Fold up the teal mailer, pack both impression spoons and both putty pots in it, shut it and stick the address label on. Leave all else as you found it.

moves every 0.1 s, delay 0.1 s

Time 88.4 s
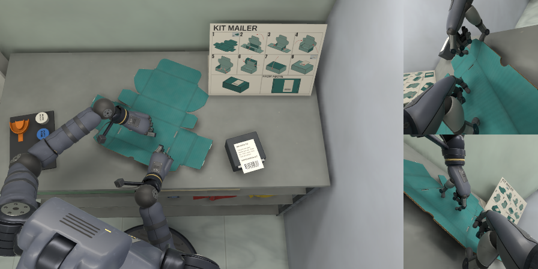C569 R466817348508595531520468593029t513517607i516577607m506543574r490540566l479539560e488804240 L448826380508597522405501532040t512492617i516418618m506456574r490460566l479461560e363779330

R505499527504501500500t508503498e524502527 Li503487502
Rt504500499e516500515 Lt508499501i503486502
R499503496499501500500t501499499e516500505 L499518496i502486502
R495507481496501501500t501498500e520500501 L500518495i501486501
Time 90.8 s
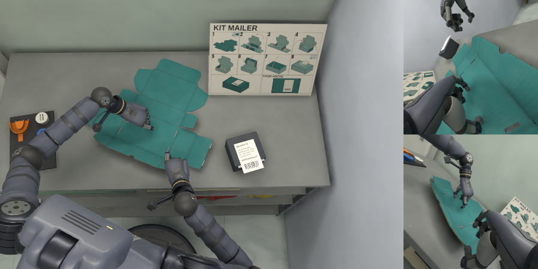C569 R477808337492595530474469592028t516517607i516577607m506543574r490540566l479539560e544792246 L444824387508598520407500537044t519492619i516410620m506456574r490460566l479461560e365776334

R505516509502472502500 L500516499t499500500i500501500
R504520510502475503500 L499518499t498500500
R504523512502478504500
R503524513502482503500 L500518501i501501501
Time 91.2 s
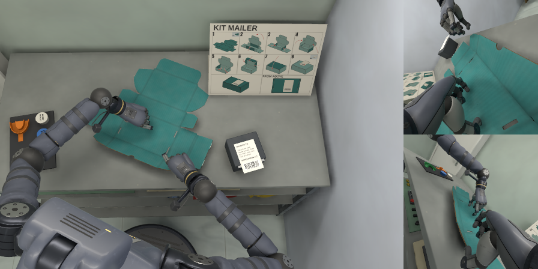C569 R478815340478594525437466570028t516517607i516577607m506543574r490540566l479539560e561777256 L444826387508597521407500538043t515493618i514413619m506456574r490460566l479461560e365776333

R500521511501490502500 Lt500499501
R495517508 Lt499499501
R489510508500499500500
R487503511500499499500 Lt499499501i501502501
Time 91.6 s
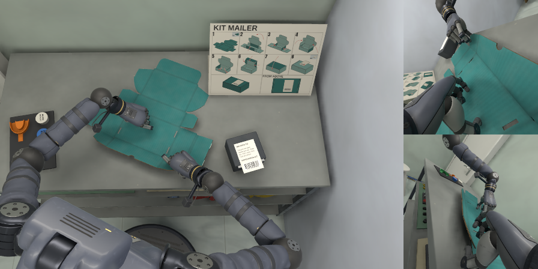C569 R477823343471593523427463558028t516517607i516577607m506543574r490540566l479539560e564772265 L444826387508597521407500538043t515493618i515413619m506456574r490460566l479461560e366776333

R491495515499498495500
R495489519498496492500e496495524 Lt499498501i501502502
R494487522499494491500 L499518500
R490488525501493490500
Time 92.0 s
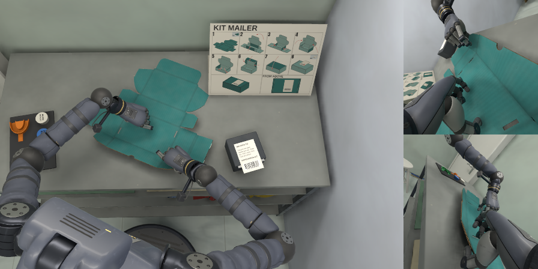C569 R473821348477595522423468555029t516517607i516577607m506543574r490540566l479539560e560773271 L444826387508597521407499538043t516493618i515414619m506456574r490460566l479461560e366776334

R486490525503493490500t499500500
R483493522504494491500 Lt498498500
R481497518505496492500 Li502501501
R478500515506498492500 Lt498498500
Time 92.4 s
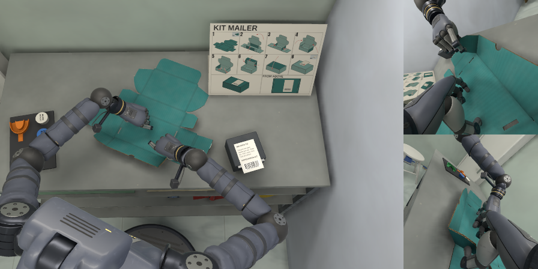C569 R468816357488596524414478546029t516516607i516577607m506543574r490540566l479539560e555772284 L444825387508597521408500538043t515493619i514414619m506456574r490460566l479461560e365776333

R477503511506499493500t499501500
R477507507506500495500
R480509503506501496500 Li502502501
R483510501505501497500 Lt498498501
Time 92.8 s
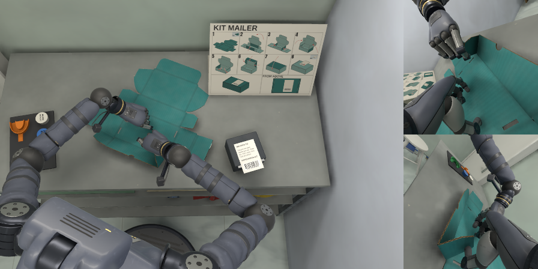C569 R459816361497595532411483543029t515517607i516577607m506543574r490540566l479539560e546776290 L444826387509597521407500538043t515493618i515413619m506456574r490460566l479461560e365776333

R487510501503500498500
R493508502
R505500504498500501500t501500499 L499518500498501501500t498498500
R516492505496500503500
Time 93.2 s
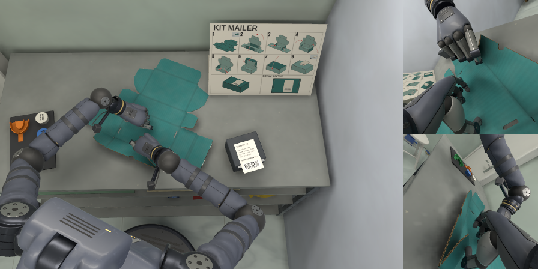C569 R453820360501593538411484542028t515517607i516577607m506543574r490540566l479539560e541780290 L444825388508597521407500538043t516493619i515413619m506456574r490460566l479461560e365776333

R525490504494500505500 Lt497498500
R527493501492499506500t501499500 L500518500t497498500i502503501
R526496498492500506500t500499500
R522493496493501506500
